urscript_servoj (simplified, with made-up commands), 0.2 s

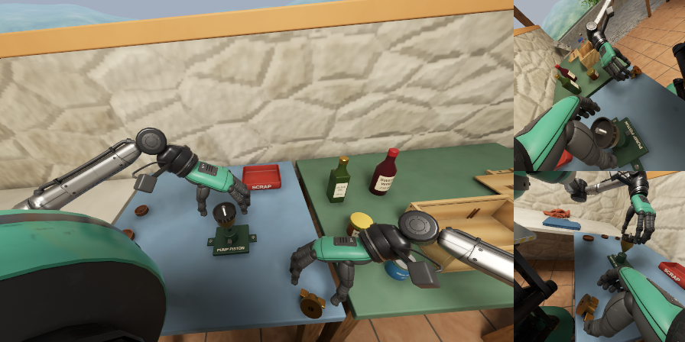R joints 79 31 -91 101 122 -56 -37, 319 69 870, -46 10 -88, -11 98 16, 68, tips 15 5 124, 21 88 126, 4 88 125, -13 89 122, -28 91 109. L joints -43 63 59 134 101 -73 -33, 331 315 957, 0 0 -100, -60 80 0, 86, tips 15 4 124, 21 -98 125, 4 -97 125, -12 -98 122, -27 -94 107. Torso joints 235. Base. Camera 134 51 1301, 64 49 -59, 56 -83 -8
right: servoj([1.3815, 0.5418, -1.5844, 1.7566, 2.1211, -0.9777, -0.6539])
right: rq_move(75)
right: set_thumb([0.015, 0.005, 0.124])
right: set_index([0.021, 0.088, 0.126])
right: set_middle([0.004, 0.088, 0.125])
right: set_ring([-0.013, 0.089, 0.122])
right: set_little([-0.028, 0.091, 0.109])
left: servoj([-0.7579, 1.1027, 1.0325, 2.3421, 1.7633, -1.2819, -0.5712])
left: rq_move(26)
left: set_thumb([0.015, 0.004, 0.124])
left: set_index([0.021, -0.098, 0.125])
left: set_middle([0.004, -0.097, 0.125])
left: set_ring([-0.012, -0.098, 0.122])
left: set_little([-0.027, -0.094, 0.107])
set_torso([0.235])
set_base([0.000, 0.000, 0.0000])

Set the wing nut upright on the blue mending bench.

right: servoj([1.3501, 0.5454, -1.5915, 1.7412, 2.1057, -0.9683, -0.6818])
right: rq_move(74)
left: set_index([0.021, -0.097, 0.125])
left: set_middle([0.004, -0.098, 0.125])
left: set_little([-0.028, -0.098, 0.105])
set_base([0.000, 0.000, -0.0002])
